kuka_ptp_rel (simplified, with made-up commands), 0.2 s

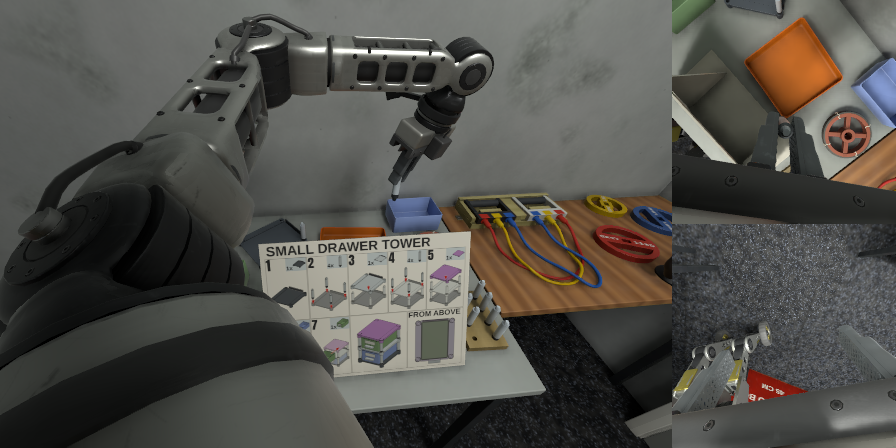R joints -5 110 9 106 110 -88 18, 358 -428 352, 0 0 -100, 0 -100 0, 110. L joints 111 55 -111 87 91 -103 -55, 457 393 319, -14 29 -95, 99 13 -11, 13. Torso joints 469. Base. Head 56 40. Camera 88 70 591, 43 63 -64, 83 -56 0

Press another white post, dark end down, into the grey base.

R: PTP_REL {A1 -0.02, A2 -0.07, A3 -0.06, A4 0.01, A5 -0.08, A6 0.06, A7 -0.02}
L: PTP_REL {A1 -1.41, A2 6.01, A3 -1.69, A4 -1.10, A5 -4.36, A6 3.21, A7 -9.86}
L: GRIP(0.0)
